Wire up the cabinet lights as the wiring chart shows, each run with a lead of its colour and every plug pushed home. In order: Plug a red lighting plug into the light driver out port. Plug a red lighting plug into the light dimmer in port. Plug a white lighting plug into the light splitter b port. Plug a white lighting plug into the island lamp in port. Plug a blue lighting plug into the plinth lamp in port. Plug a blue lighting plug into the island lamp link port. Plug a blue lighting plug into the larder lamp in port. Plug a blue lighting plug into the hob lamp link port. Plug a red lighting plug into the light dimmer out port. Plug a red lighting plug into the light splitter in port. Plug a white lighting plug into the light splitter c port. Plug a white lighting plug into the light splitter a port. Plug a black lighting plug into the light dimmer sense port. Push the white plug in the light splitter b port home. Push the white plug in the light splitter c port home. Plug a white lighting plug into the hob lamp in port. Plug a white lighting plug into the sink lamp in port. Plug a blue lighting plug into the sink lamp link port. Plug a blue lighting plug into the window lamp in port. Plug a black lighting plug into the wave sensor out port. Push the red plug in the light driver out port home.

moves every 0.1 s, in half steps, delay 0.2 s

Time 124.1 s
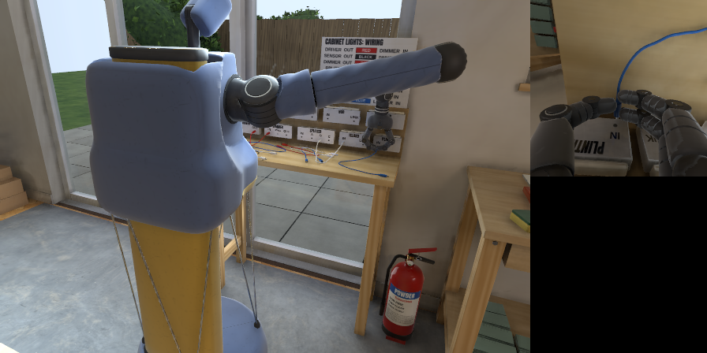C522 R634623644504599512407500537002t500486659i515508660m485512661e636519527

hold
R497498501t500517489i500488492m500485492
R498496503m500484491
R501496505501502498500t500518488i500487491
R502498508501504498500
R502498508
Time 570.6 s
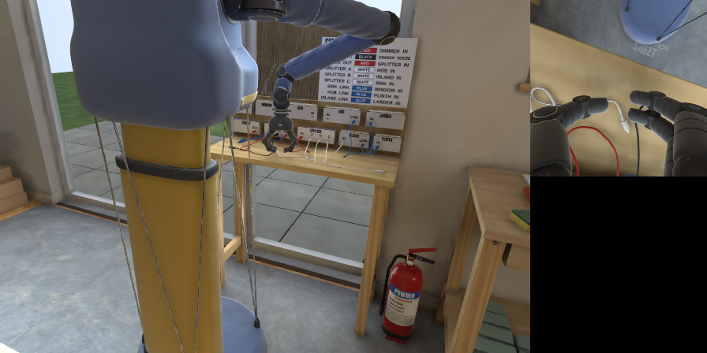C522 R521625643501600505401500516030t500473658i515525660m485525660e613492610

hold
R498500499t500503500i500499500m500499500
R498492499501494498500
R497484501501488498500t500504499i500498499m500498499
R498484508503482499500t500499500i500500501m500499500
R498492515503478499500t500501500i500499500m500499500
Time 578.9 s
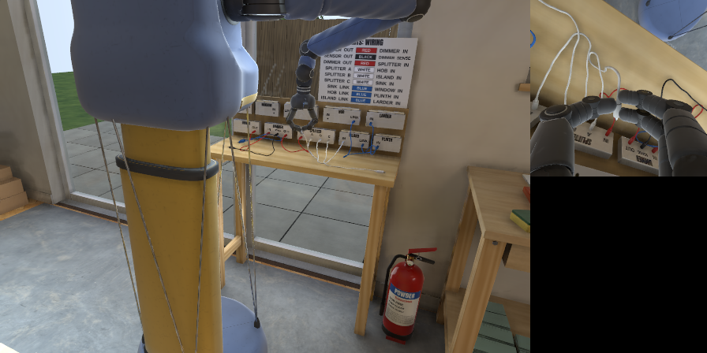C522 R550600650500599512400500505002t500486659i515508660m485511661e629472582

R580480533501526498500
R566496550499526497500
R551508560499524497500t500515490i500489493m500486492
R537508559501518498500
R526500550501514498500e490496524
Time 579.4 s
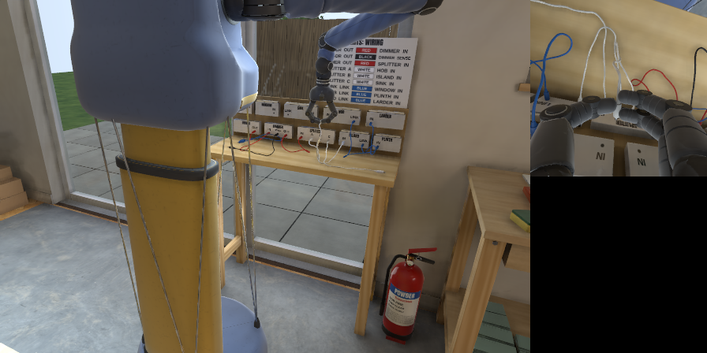C522 R571596660503599511404500529002t500486659i515508660m485511661e632469575

R516496535501510498500e492492521
R508496526501506498500
R503498515
R501504505501502498500
R501500503
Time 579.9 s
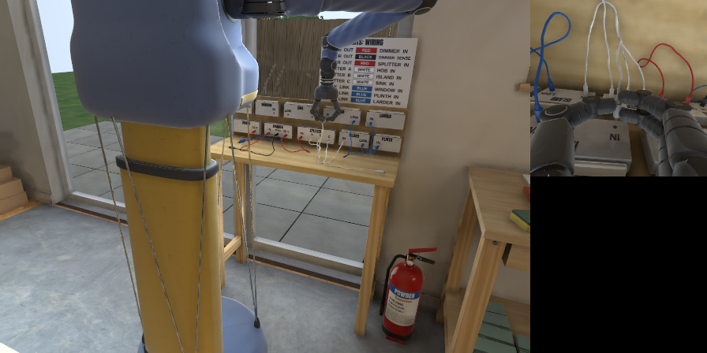C522 R576596670504599511407500537002t500486659i515508660m485511661e630468580

R499498502
hold
hold
hold
R499500502t500517489i500488493m500485491
R499500506499502502500m500484491
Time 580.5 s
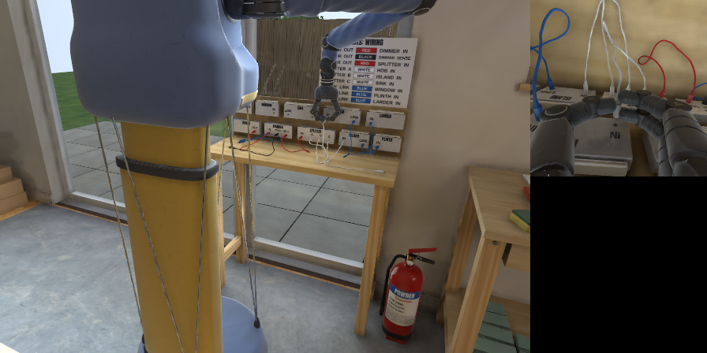C522 R576596670505599511407500537002t500486659i515508660m485511661e630468581

R499498509496502502500
R501498510i500487492
R503500511
R502500508
R502500508
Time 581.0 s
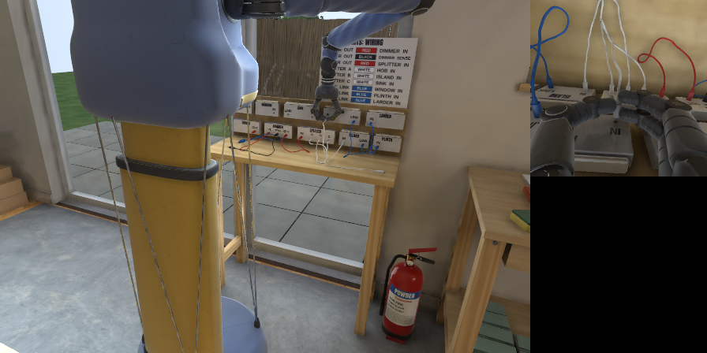C522 R577596673504600509408500538001t500486659i515508660m485511661e629468583

R501500510
R501500510
R503500511
R504500514
R504498516
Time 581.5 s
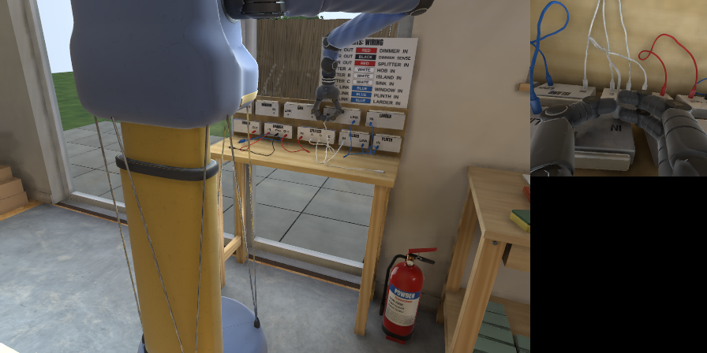C522 R578596674504600509408500538001t500486659i515508660m485511661e629469583

R504498514
R504500516
R498500499
R497500498
hold
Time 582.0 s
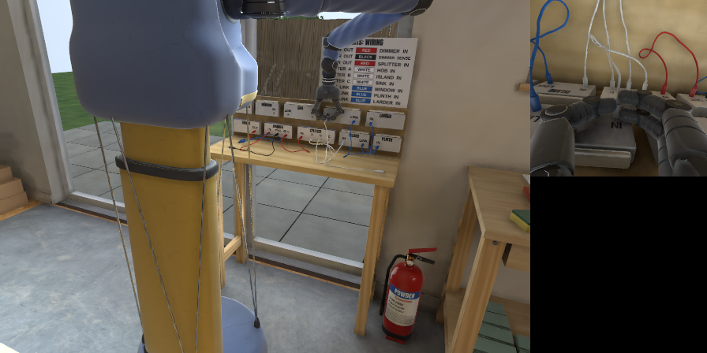C522 R578596675504599510408500538001t500486659i515508660m485511661e628469584

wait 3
R496500502
R498500503
R499500506
hold
R499500509
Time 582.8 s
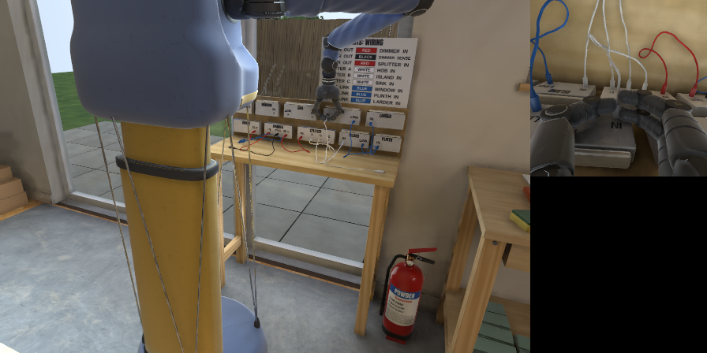C522 R578596675504599509408500538001t500486659i515508660m485511661e628469584

R501500510
R503500511
R502500513
R497500501
hold
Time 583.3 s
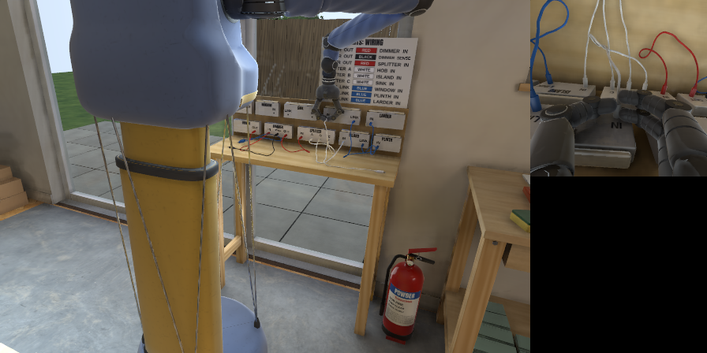C522 R578596675504599509408500538001t500486659i515508660m485511661e628469584

hold
hold
hold
hold
R498500499
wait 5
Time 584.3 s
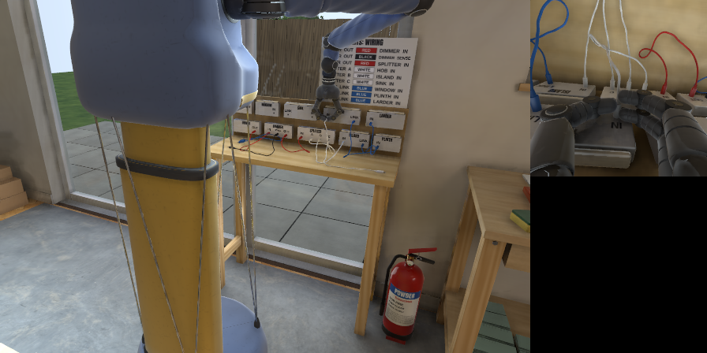C522 R578596675504599509408500538001t500486659i515508660m485511661e629469583

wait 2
Rt500517489
R497500498t500513491i500492494m500489493
R496500500t500502497i500503498m500500497
Rt500493501i500511500m500508499
Rt500491501i500512500m500510499
Rt500490501i500511501m500510500
Rt500496499i500505500m500504500
hold
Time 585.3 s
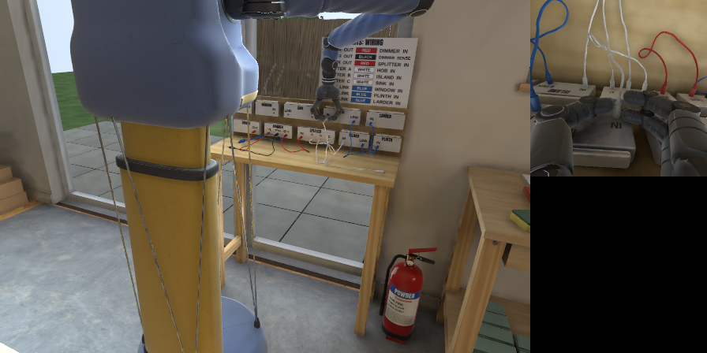C522 R578596675504599509408500538019t500478660i515519660m485520660e629469584

hold
Rt500501500
R498498496
R495488492
R494476487
R497472473500506500500
R502474457500514500500
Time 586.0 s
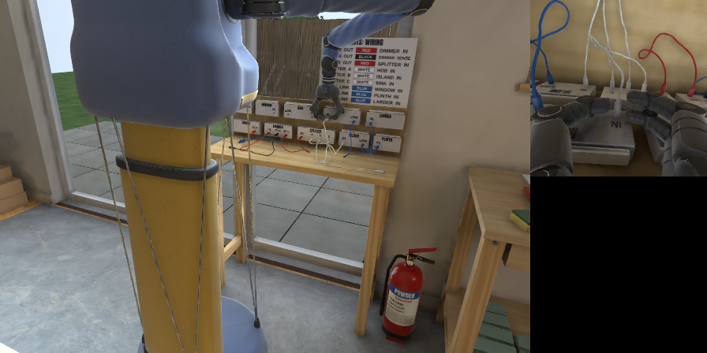C522 R578593674504599510407500538020t500478658i515521660m485521659e629468582

R509484438500522500500
R515494423500532500500e521498436
R524502412500540500500
R528506405498542499500
R532516403498544499500
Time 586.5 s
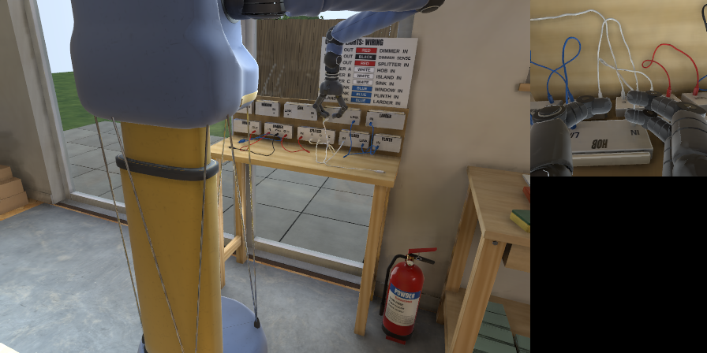C522 R582590654506599509422499562020t500478658i515521660m485521659e634467567

R534522404498546499500
R539528407498546499500e516514410
R541532410499544502500e512514412
R544538414500544500500e510516413
R544544414498544499500e508524416
